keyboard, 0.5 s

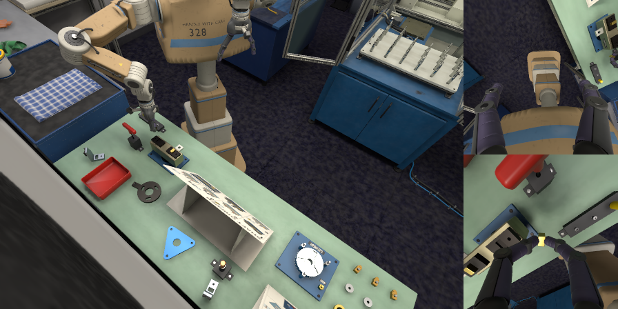R -306 896 760, 0 100 0, -20 1 98, 7, tips 0 -11 146, 0 13 146. L 56 587 895, 0 100 0, -93 0 -37, 126, tips 0 75 146, 0 -74 147. Base. Camera 1004, 5 82 57, 100 -6 0

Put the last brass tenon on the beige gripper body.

R> d25 r16 s62 q35 x7
